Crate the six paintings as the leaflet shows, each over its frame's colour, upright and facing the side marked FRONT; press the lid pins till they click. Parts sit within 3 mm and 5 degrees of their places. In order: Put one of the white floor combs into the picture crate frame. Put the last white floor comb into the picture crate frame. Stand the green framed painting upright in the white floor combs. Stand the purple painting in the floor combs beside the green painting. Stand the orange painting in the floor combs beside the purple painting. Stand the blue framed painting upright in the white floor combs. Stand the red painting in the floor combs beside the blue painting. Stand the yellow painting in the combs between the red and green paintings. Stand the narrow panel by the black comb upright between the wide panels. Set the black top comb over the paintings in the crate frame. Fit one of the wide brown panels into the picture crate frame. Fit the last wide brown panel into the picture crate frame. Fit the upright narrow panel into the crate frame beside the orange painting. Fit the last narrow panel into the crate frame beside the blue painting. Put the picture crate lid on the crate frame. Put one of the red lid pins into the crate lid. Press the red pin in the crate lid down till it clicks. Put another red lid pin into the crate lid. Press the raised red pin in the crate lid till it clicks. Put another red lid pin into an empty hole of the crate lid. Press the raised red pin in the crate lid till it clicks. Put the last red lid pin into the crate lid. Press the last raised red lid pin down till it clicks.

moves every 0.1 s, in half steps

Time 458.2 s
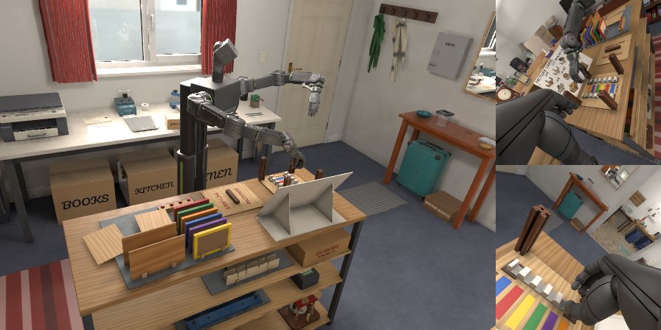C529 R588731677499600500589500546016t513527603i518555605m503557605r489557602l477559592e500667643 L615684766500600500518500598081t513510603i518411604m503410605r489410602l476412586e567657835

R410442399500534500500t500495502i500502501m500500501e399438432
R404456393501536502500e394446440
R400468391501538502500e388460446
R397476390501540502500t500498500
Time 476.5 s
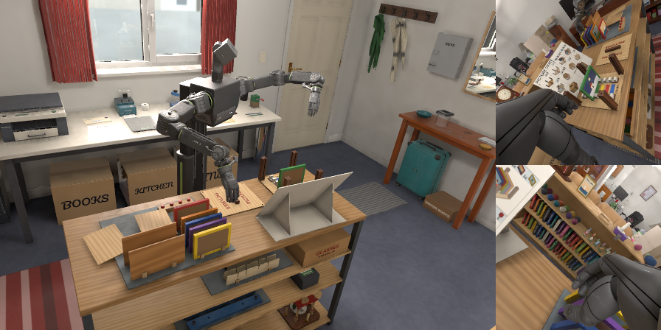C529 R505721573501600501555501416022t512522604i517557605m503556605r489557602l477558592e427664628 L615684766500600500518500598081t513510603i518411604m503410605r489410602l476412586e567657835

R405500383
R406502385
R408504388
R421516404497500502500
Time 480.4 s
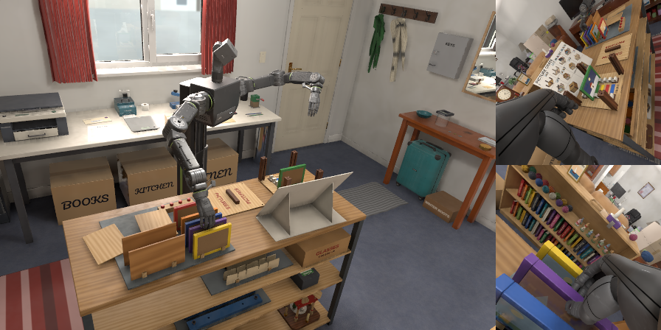C529 R485737546500600500554499416010t513527604i518550604m503549605r489549603l477548592e436669626 L615684766500600500518500598081t513510603i518411604m503410605r489410602l476412586e567657835

Ri500496499m500493497r501495498
Rl500499500
hold
Ri500498499
Rt501513496
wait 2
R498484501
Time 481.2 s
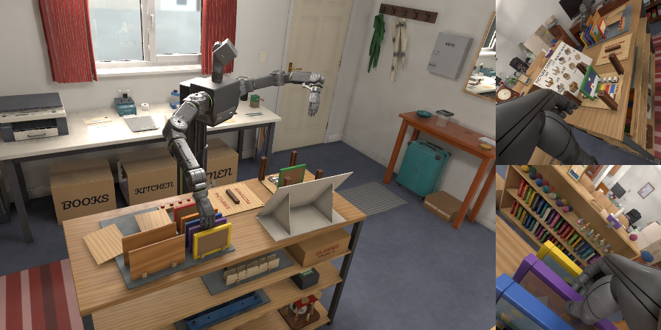C529 R485737546500600500555500416010t513527604i518550604m503549605r490549602l477547592e436669626 L615684766500600500518500598081t513510603i518411604m503410605r489410602l476412586e567657835

R498466501e493478500
R498434501
R499404503
R499378503
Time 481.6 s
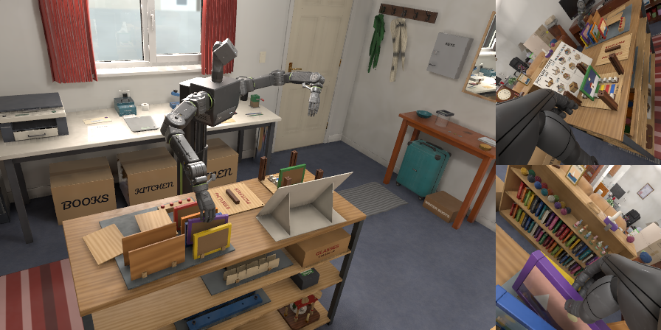C529 R485726546500600500554499416009t515528604i518551604m503548605r490546602l477547592e433666627 L615684765500600500518500598081t513510603i518411604m503410605r489410602l476412586e567657835

R499362503t499512496i499495499
R501356504
R504360509
R520382527
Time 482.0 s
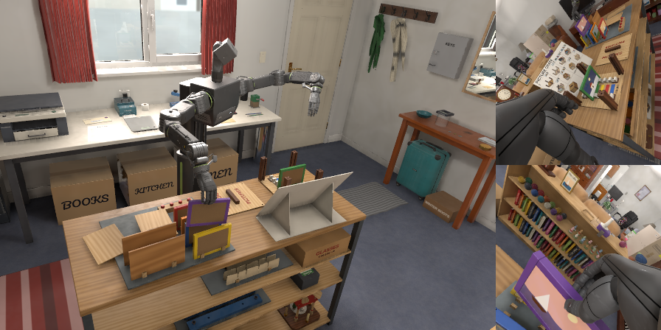C529 R485704546501600500554499416009t515528604i517551604m503548605r490546602l477547592e430661628 L615684766500600500518500598081t513510603i518411604m503410605r489410602l476412586e567657835

R537410550
R559444576t497512496i500494498m501494498
R577470596
R590486608500498500500
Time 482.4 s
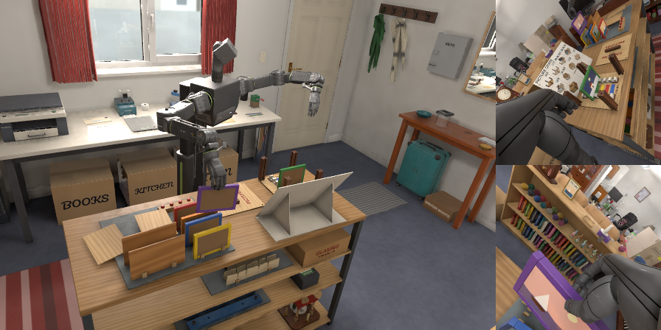C529 R495695557500600499554499416009t514528604i517551604m503548606r490546602l477547592e427660628 L615684766500600500518500598081t513510603i518411604m503410605r489410602l476412586e567657835

R594494615e507488500
R596500619e515484497
R596500619e526480495
R598500620e536478493
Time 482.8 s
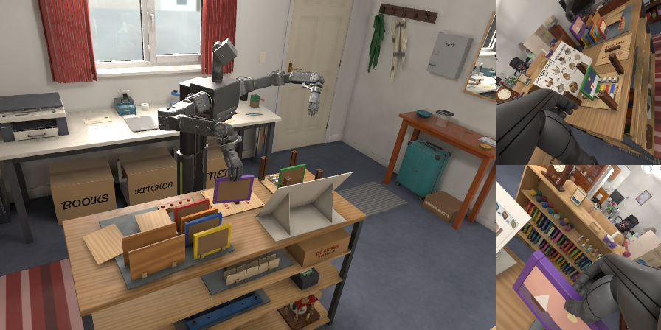C529 R511694575500600499555499416009t514528604i517551604m503548606r490546602l477547592e428658628 L615684766500600500518500598081t513510603i518411604m503410605r489410602l476412586e567657835

R596500619503498501500e549472492
R596500619t496512496r500499500e561468491
R596502619e567468492
R596502619e575466494
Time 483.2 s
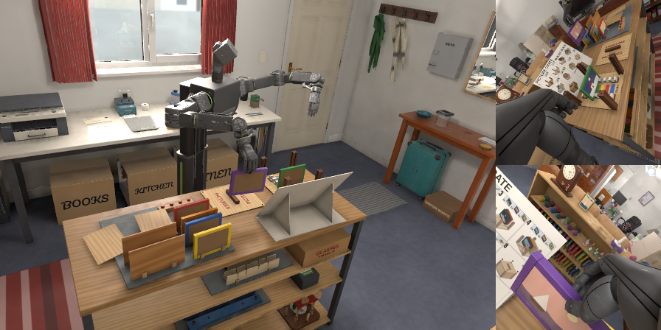C529 R526694594500600500555500417009t513527604i517550604m503548606r490547602l477547592e437654627 L615684766500600500518500598081t513510603i518411604m503410605r489410602l476412586e567657835

R596500619502498499500e584464497
R595500617e592462502
R594500618e601460508
R595500617e607462514
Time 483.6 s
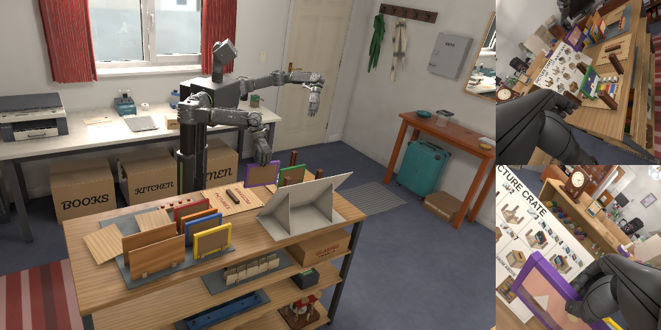C529 R542694612500600500556500417009t513527604i517550604m503548606r490547602l477547592e450649627 L615684766500600500518500598081t513510603i518411604m503410605r489410602l476412586e567657835

R594500618e612452525
R595500617e616448534
R594500618e617440548
R594498615500498500500e620448556
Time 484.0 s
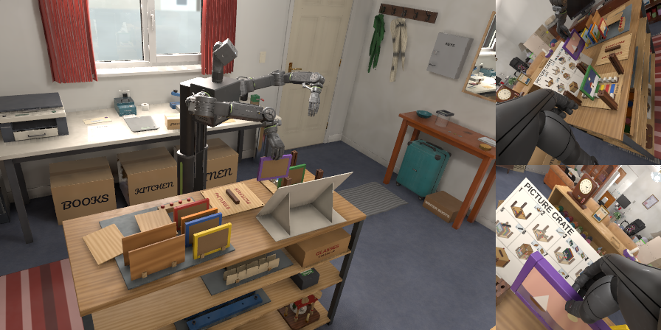C529 R558694630500600500556500417009t513527604i517550604m504548606r490547602l477547592e468641631 L615684766500600500518500598081t513510603i518411604m503410605r489410602l476412586e567657835

R594498615e617460562
R594500615e617460574
R593500616e615470580
R593500616e611482585
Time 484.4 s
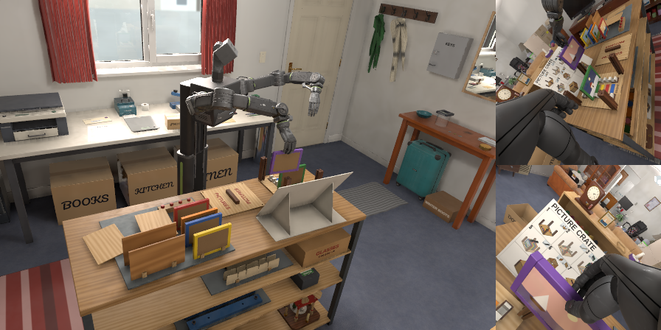C529 R574694648499600500556501417009t513527604i517550604m504548606r490547602l477547592e487635642 L615684766500600500518500598081t513510603i518411604m503410605r489410602l476412586e567657835

R592500615502498499500e606488593
R587504608e594490596
R577508596e582500590
R556512571e561508568
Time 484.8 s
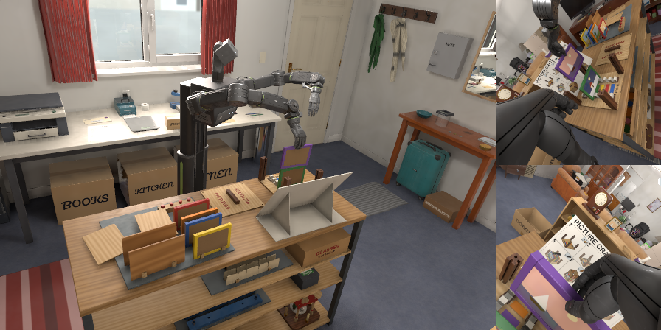C529 R588695665499600501557501418009t513527604i517550604m504548606r490547602l477547592e503633656 L615684766500600500518500598081t513510603i518411604m503410605r489410602l476412586e567657835

R535516546
R515514523t497512496i501496499m500494497r500497499
hold
hold
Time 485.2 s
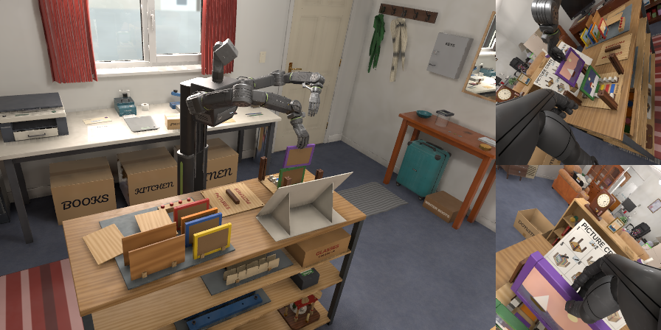C529 R592697670499600501557501418009t513527604i518550604m503548606r489546602l477547592e508635661 L615684766500600500518500598081t513510603i518411604m503410605r489410602l476412586e567657835

hold
hold
hold
hold
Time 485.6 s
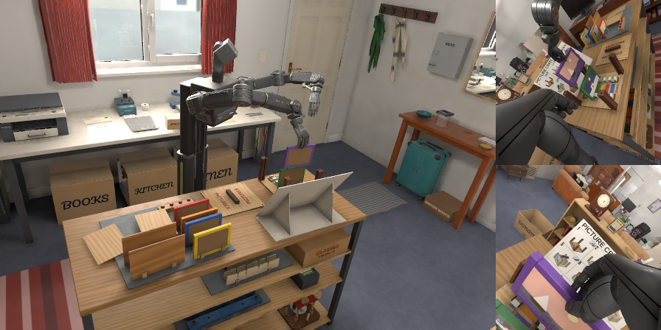C529 R592697670500600501557501418009t513527604i518550604m503548606r489546602l477547592e508635662 L615684766500600500518500598081t513510603i518411604m503410605r489410602l476412586e567657835

hold
R492500495
hold
hold
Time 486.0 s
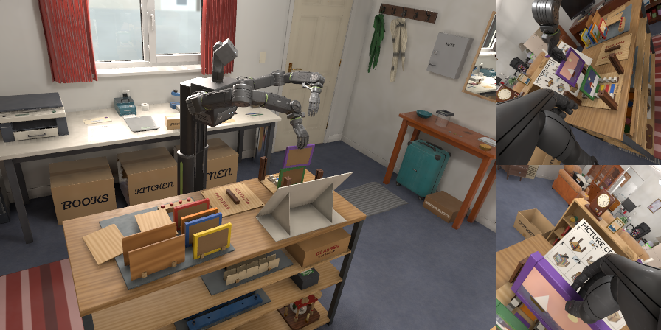C529 R591697669500600501557501418009t513527604i518550604m503548606r489546602l477547592e508635661 L615684766500600500518500598081t513510603i518411604m503410605r489410602l476412586e567657835

hold
hold
R497512499499496496500
R496528501498492494500
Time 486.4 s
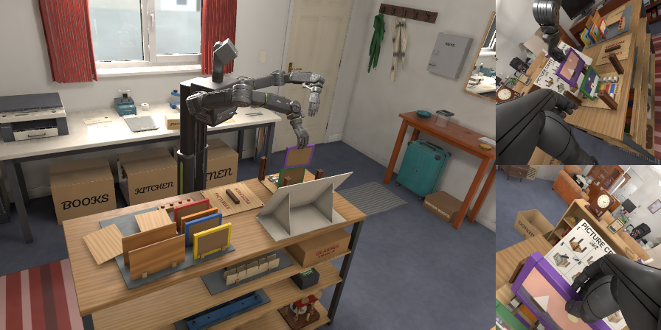C529 R591698669501600501558500418009t513527604i518550604m503548606r489546602l477547592e508635661 L615684766500600500518500598081t513510603i518411604m503410605r489410602l476412586e567657835

R496554501497490492500
R494574502497490492500
R496594501498492494500e512558482
R497604502499494496500e513574480
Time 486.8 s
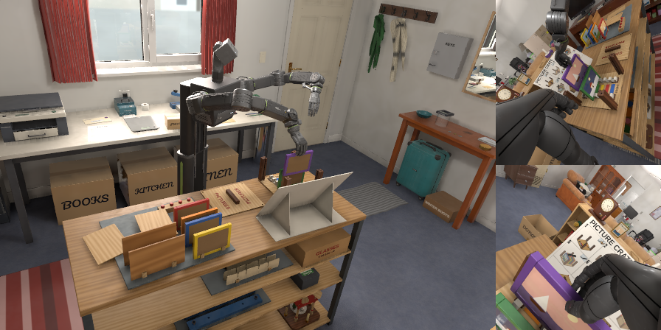C529 R591710669504600499562497421009t513527604i518550604m503548606r489546602l477547592e509640659 L615684766500600500518500598081t513510603i518411604m503410605r489410602l476412586e567657835

R496604501e514582481
R496596501
R496576501
R496556501
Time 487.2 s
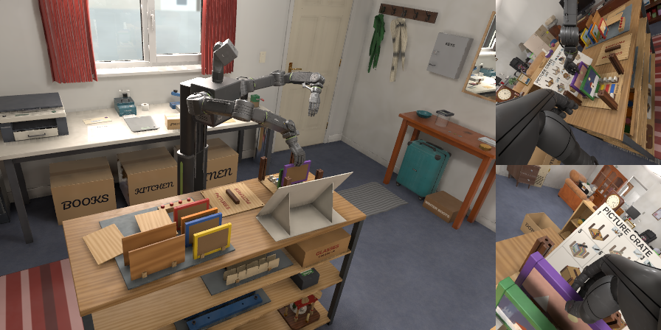C529 R591724669505600499563497422009t513527604i518550604m503548606r489546602l477547592e511652656 L615684766500600500518500598081t513510603i518411604m503410605r489410602l476412586e567657835

R496532501
hold
hold
R497502499
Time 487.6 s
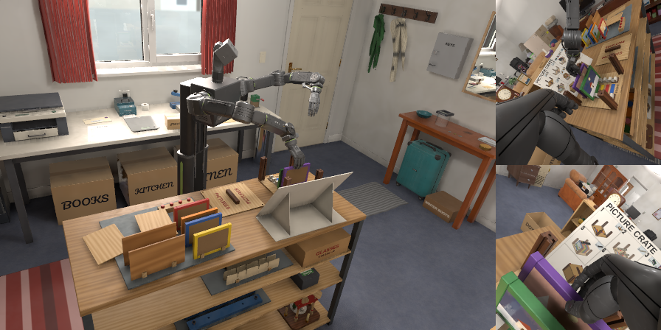C529 R591727670505600499563496422009t513527604i518550604m503548606r489546602l477547592e511654656 L615684766500600500518500598081t513510603i518411604m503410605r489410602l476412586e567657835

hold
hold
R496504501501500497500
R496510501e499512496
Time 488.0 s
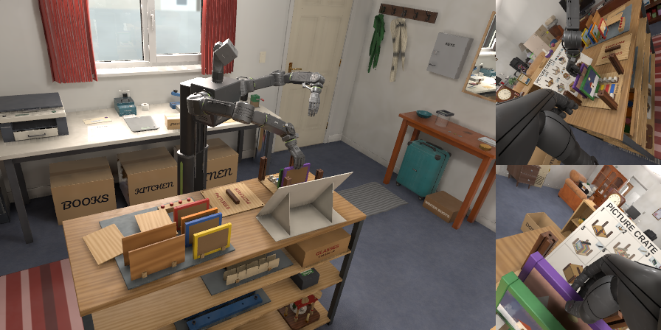C529 R591728670505600500563496422009t513527604i518550605m503548606r489546602l477547592e511655656 L615684766500600500518500598081t513510603i518411604m503410605r489410602l476412586e567657835

R496520501i499495498m501493497e502524496
R496528498e502530496
R496530498e501526497
R497528499
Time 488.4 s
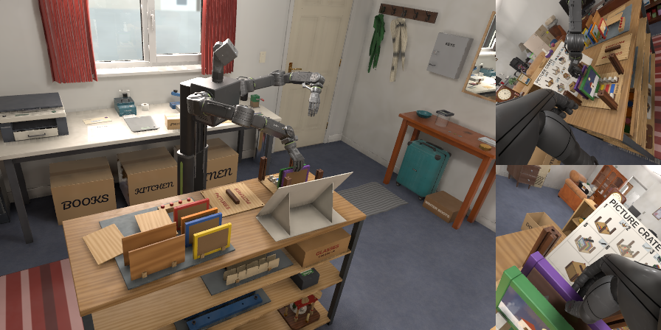C529 R591732670506600500563496422009t513527604i517550604m504548606r489546602l477547592e511659656 L615684766500600500518500598081t513510603i518411604m503410605r489410602l476412586e567657835

R497520499
hold
hold
hold
R498502497t498509497i500496499m500495498
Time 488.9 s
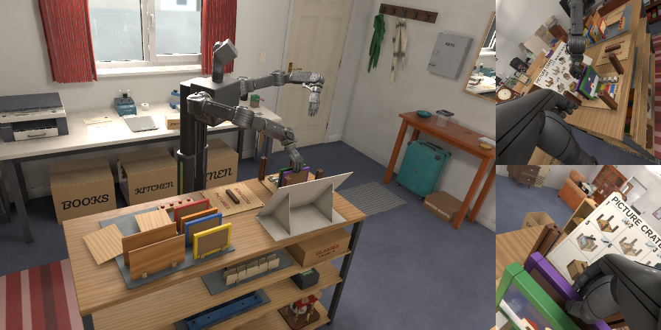C529 R591734670506600500563496422009t513527604i517550604m504548606r489546602l477547592e512661656 L615684766500600500518500598081t513510603i518411604m503410605r489410602l476412586e567657835

R499502496t499503499i500499499m500498499r500499500
Rt500499500i500501500m500501500r500501500l500501500
R499500498t500499500i500502500m500502500r500502500l500502500
R497486499t500499500i500502500m500502500r500503500l500503500
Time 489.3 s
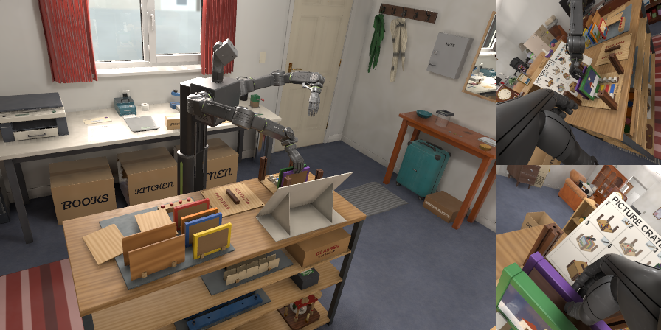C529 R592734669506600500563496422013t513525604i517552604m504549606r489547602l477548592e512661656 L615684766500600500518500598081t513510603i518411604m503410605r489410602l476412586e567657835

R496470498t500498500i500503500m500503500r500503500l500503500
R489448490t500498500r500503500l500503500
R480436477t500498500m500502500
R462440456500502500500i500501501m500506500r500507500l500506500
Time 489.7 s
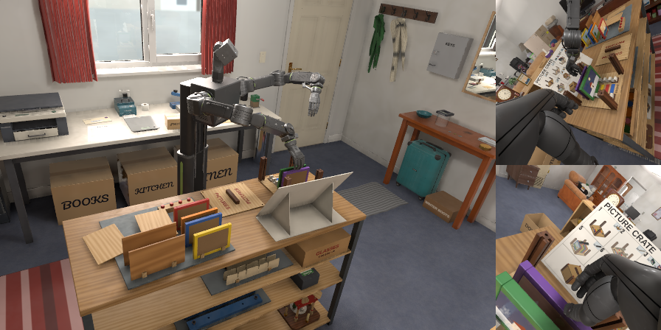C529 R590726667506600500563496422017t513523604i517554604m503552606r489550602l477552592e510657654 L615684766500600500518500598081t513510603i518411604m503410605r489410602l476412586e567657835

R444454432t500499500i500501501r500507500l500508500e443460446
R424474409i500502501l500506500e426466434
R412490395499502503500e412476428
R405498390e404482429
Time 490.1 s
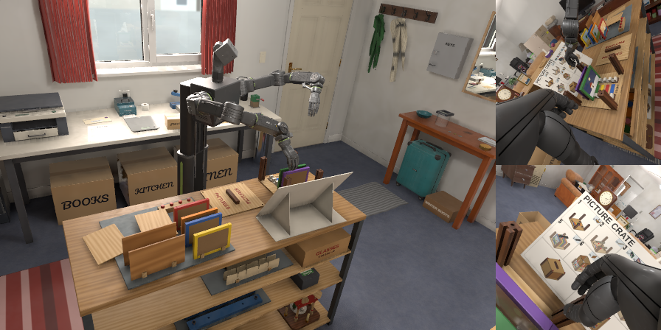C529 R579721653506600499562496421021t512522604i517556605m503557606r489557602l477558592e499652644 L615684766500600500518500598081t513510603i518411604m503410605r489410602l476412586e567657835

R401500388499504503500e400488434
R399502389e393492438
R397502390501504502500e387496445
R396502391e385504451
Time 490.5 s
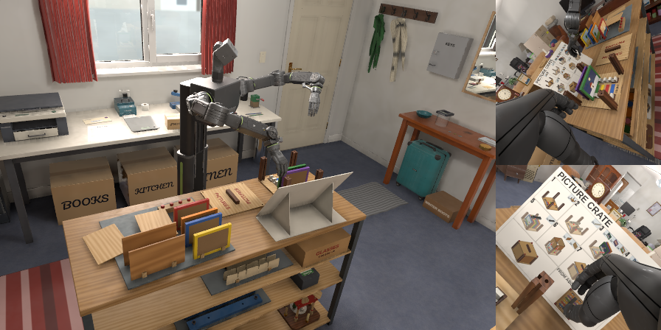C529 R563721636505600499560496420022t512522604i517556605m503557606r489557602l477558592e482650633 L615684766500600500518500598081t513510603i518411604m503410605r489410602l476412586e567657835

R395502394501502502500e378518456
R393502395499502503500e375526462
R391502395499504503500e379528472
R390502397e375528481
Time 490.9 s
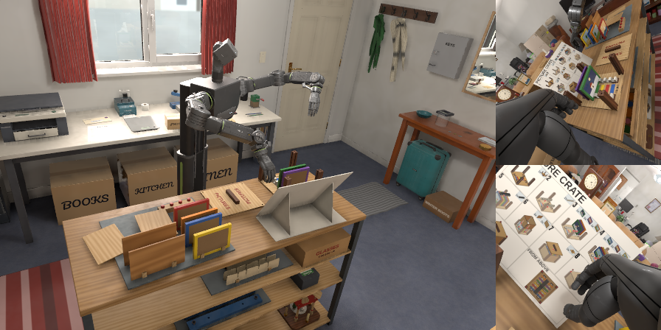C529 R547721619504600500559497420022t512522604i517556605m503557606r489557602l477558592e461654627 L615684766500600500518500598081t513510603i518411604m503410605r489410602l476412586e567657835

R388502399499504503500e381534489
R388502401
R386502402499504503500
R386502405
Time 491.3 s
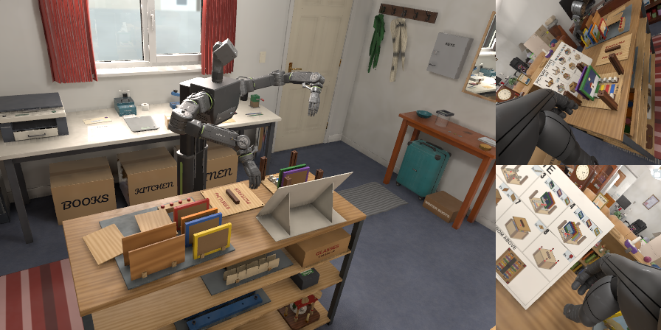C529 R529721603503600500558498419022t512522604i517556605m503557606r489557602l477558592e442659626 L615684766500600500518500598081t513510603i518411604m503410605r489410602l476412586e567657835

R384502406
R382502407499502503500
R381502408499504503500
R380502411
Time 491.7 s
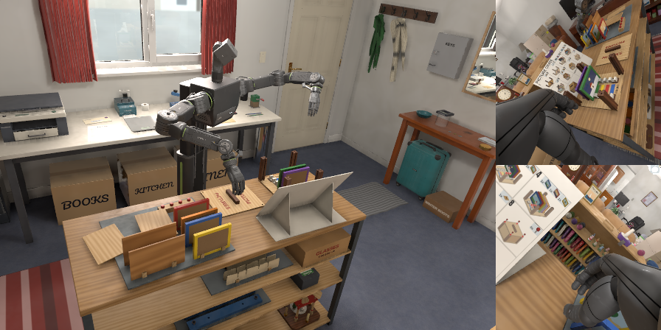C529 R510721588502600500557499418022t512522604i517556605m503557606r489557602l477558592e426664629 L615684766500600500518500598081t513510603i518411604m503410605r489410602l476412586e567657835

R380502411
R379502414499504503500
R378502415
R378502419
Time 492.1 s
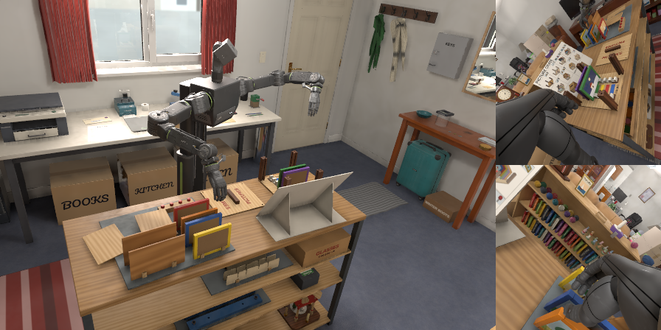C529 R491721574501600500556499417022t512522604i517556605m503557606r489557602l477558592e415668633 L615684766500600500518500598081t513510603i518411604m503410605r489410602l476412586e567657835

R380506423e463518524
R396518436498502501500e474516515
R417530449e485512510
R446540468e497506502
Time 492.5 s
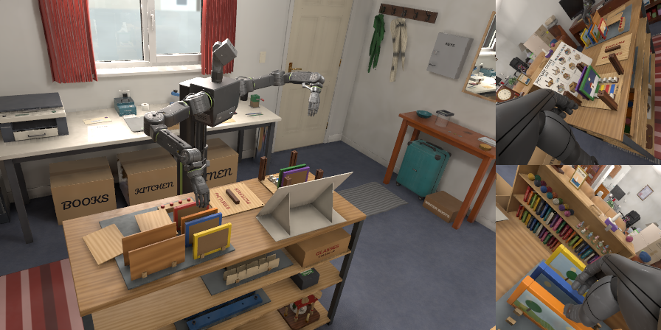C529 R475724564501600500555499417022t513522604i517556605m503557606r489557602l477558592e410670636 L615684766500600500518500598081t513510603i518411604m503410605r489410602l476412586e567657835

R470542484e503502498
R487532494e503502498
R496518501500502500500
R498508501
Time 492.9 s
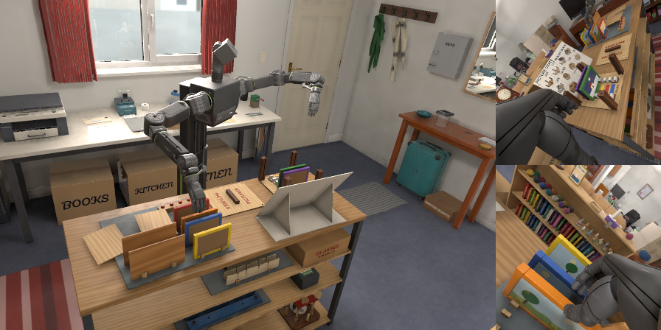C529 R473729562501600500555499416022t513522604i517556605m503557606r489557602l477558592e410671636 L615684766500600500518500598081t513510603i518411604m503410605r489410602l476412586e567657835

hold
hold
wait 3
R501500504
hold
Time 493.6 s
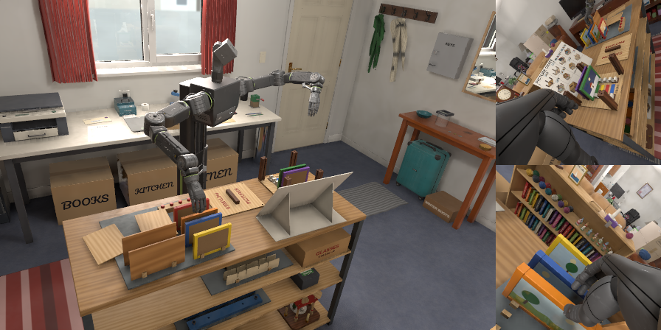C529 R473729563501600500554500416022t513522604i517556605m503557606r489557602l477558592e410671636 L615684766500600500518500598081t513510603i518411604m503410605r489410602l476412586e567657835

hold
hold
R501512502
R501522502501498502500
R501532502
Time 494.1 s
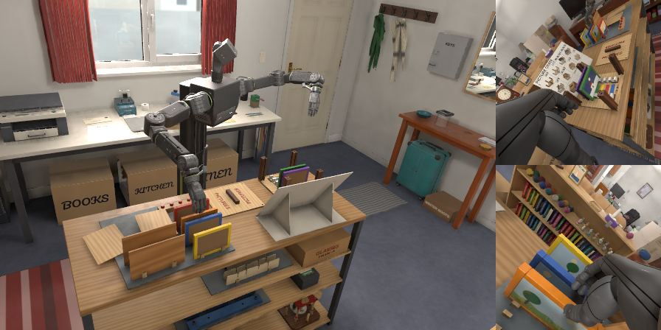C529 R474730563500600500554500416022t513522604i517556605m503557606r489557602l477558592e411670636 L615684766500600500518500598081t513510603i518411604m503410605r489410602l476412586e567657835

R501536502t500502500i500498500m500497499r500498500l500498500
R501534502t500505499m500498499
R499528503t500502500m500498500
Rt500504499i500498499m500499500
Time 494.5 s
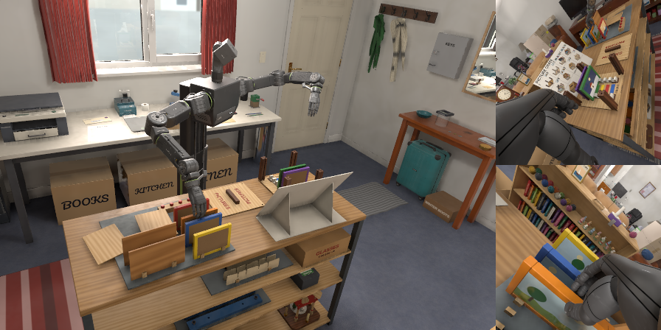C529 R474735563500600500555501416017t513525604i517554605m503555605r489555602l477557592e413670635 L615684766500600500518500598081t513510603i518411604m503410605r489410602l476412586e567657835

Rt500499500i501500500
hold
Rt500500501i500499501m500497500r500497500l500497500
Rt500503501i500496500m500495500r500495500l500495500
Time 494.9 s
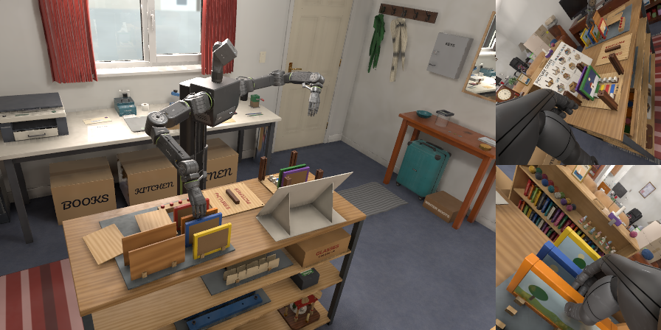C529 R474736563500600500555500416015t512525604i518554606m504553605r489554602l477555592e413670635 L615684766500600500518500598081t513510603i518411604m503410605r489410602l476412586e567657835

R498504501i500495500r500495500l500494500
Rt500505500i500494500m500495500r500494500l500494500
Rt500502500i500498500m500499500r500494500l500495500
R499502503t501508498i499498499r500499499
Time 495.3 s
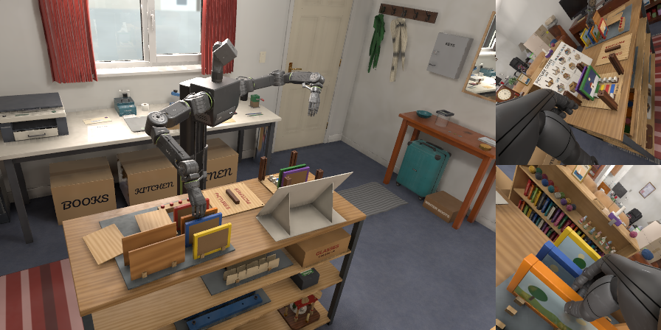C529 R474736563500600500555500416011t512526605i518550606m503550606r489548603l477548592e413670635 L615684766500600500518500598081t513510603i518411604m503410605r489410602l476412586e567657835

Rt501514495i499496497m500498498r501498499
Rt502518493i499493497m500497498r501497499
Rt502516494m500496498r501497499
Ri500492498m500495499l500499500
Rt501515495m500495498r500496498
hold
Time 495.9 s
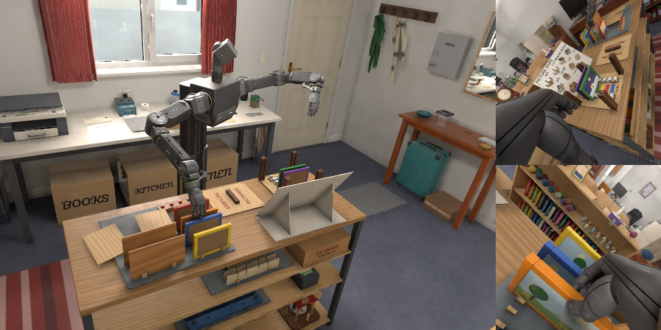C529 R474736563500600500555500417009t513528604i517550605m503550605r489550602l477547592e413670635 L615684766500600500518500598081t513510603i518411604m503410605r489410602l476412586e567657835

Rr500497499
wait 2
R498486501
R499466503
R504436507
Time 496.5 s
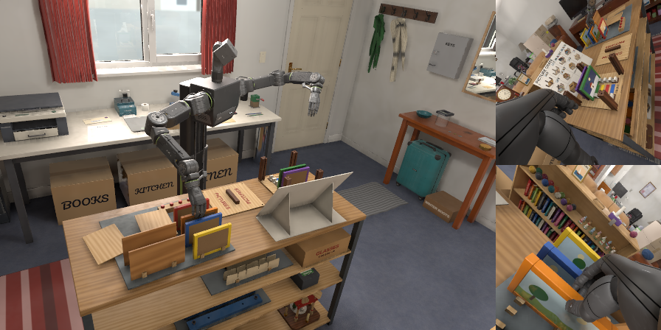C529 R474735563500600500555501416009t513528604i517550605m503550605r489550603l477546592e412670635 L615684765500600500518500598081t513510603i518411604m503410605r489410602l476412586e567657835

R513412513
R529396526
R546392542
R564398558
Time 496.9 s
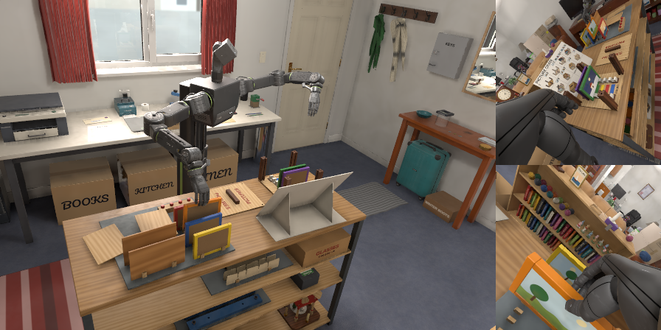C529 R478720566500600500555500416009t513528604i517550606m503550605r489549602l477546592e410670636 L615684766500600500518500598081t513510603i518411604m503410605r489410602l476412586e567657835

R579410570
R593424580
R599436586
R604446590500498500500
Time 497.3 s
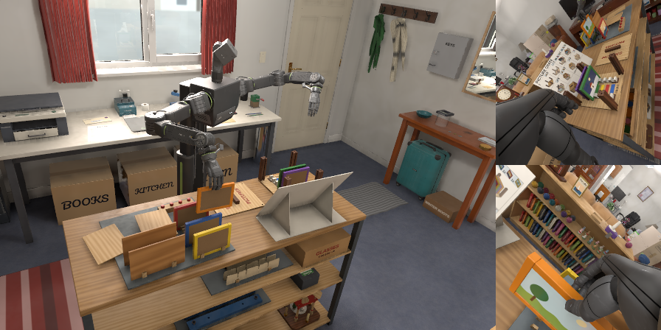C529 R492707577500600500555500416009t513528604i517550606m503550605r489549602l477546592e413668634 L615684766500600500518500598081t513510603i518411604m503410605r489410602l476412586e567657835

R605452591
R608458592
R609466594
R610470595
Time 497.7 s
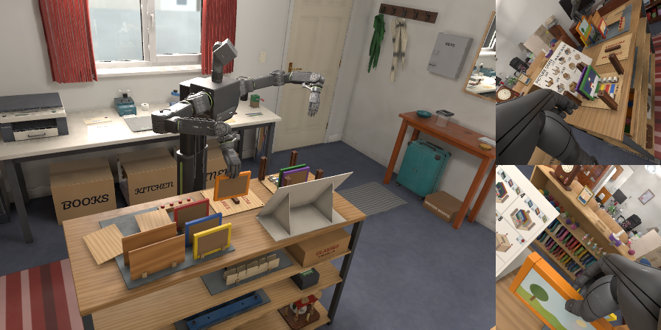C529 R509700591500600500555500417009t513528604i517550606m503550605r489549602l477546592e422663630 L615684766500600500518500598081t513510603i518411604m503410605r489410602l476412586e567657835

R610476595e595452477
R611480597e599452480
R611482597500498500500t499515495i500491497m501496499e606450486
R609488598e614440495
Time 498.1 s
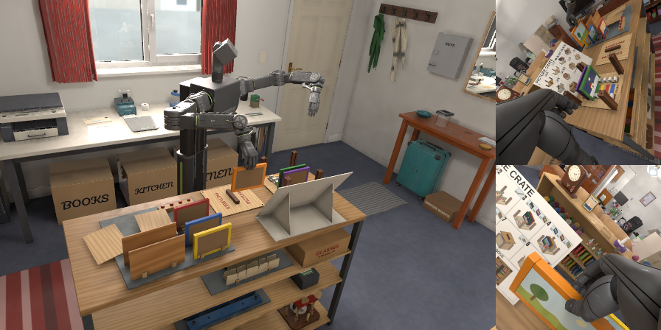C529 R527696606499600500556500417009t513528604i518550606m503550605r489549602l477546592e438656626 L615684766500600500518500598081t513510603i518411604m503410605r489410602l476412586e567657835

R611490597e620430505
R610492595e624432515
R610494595e627430527
R610496595502498499500e628440536
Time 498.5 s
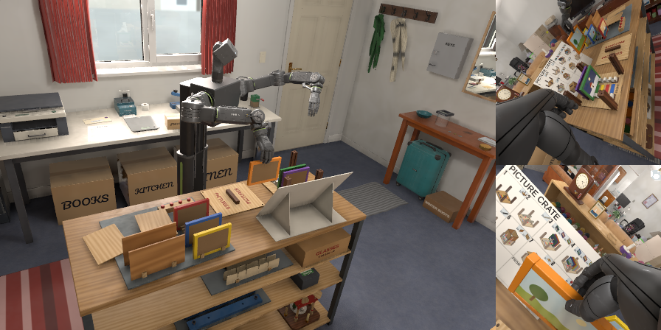C529 R545695621499600500556501417009t513528605i518550606m504550606r489549602l477546592e457646628 L615684766500600500518500598081t513510603i518411604m503410605r489410602l476412586e567657835

R610498595e629448545
R610500595e630452556
R608500596e627462563
R608500596e624474569
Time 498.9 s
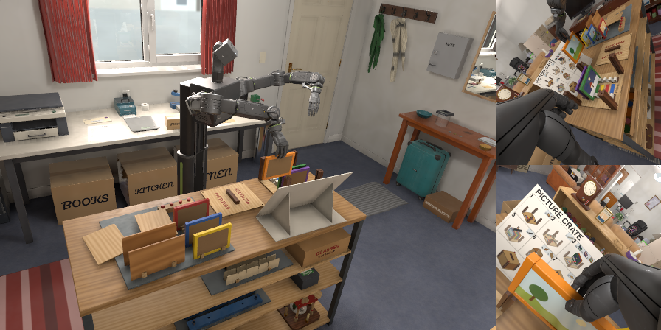C529 R564695636499600501557501418009t513528605i518550606m504550606r489549602l477546592e477638635 L615684766500600500518500598081t513510603i518411604m503410605r489410602l476412586e567657835

R610500595e622490573
R610500595e621492586
R607502595e614494595
R601504589e603504595
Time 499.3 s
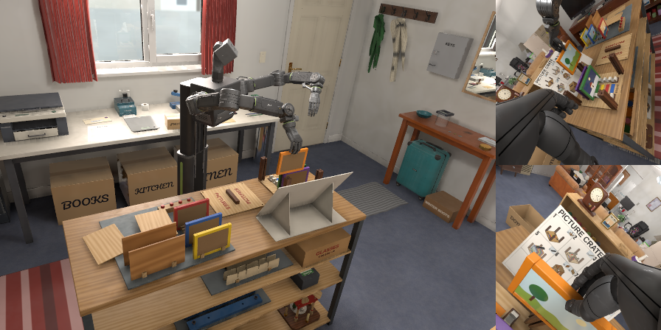C529 R582695651499600501557501418009t513528605i518550606m504550606r489549602l477546592e497636648 L615684766500600500518500598081t513510603i518411604m503410605r489410602l476412586e567657835

R589508578e588516588
R565512560
R541516538500498500500
R519514518
